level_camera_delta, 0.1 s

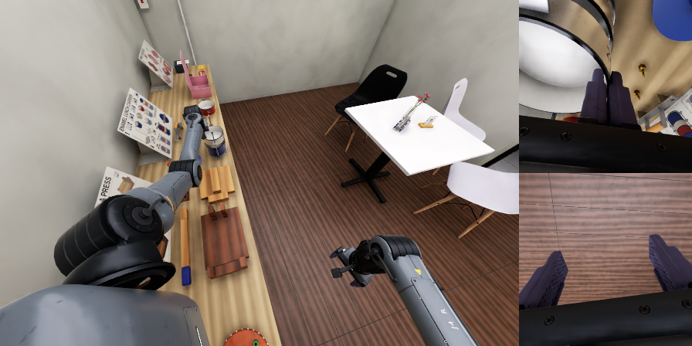R 315 734 91, 0 100 0, -50 0 87, 94. L -332 692 772, -10 94 32, -96 0 -29, 7. Base. Head 60 54. Camera 823, 0 81 59, 100 0 0

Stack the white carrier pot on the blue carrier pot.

R500500500 L500516501500500500493 B500500500 E500500
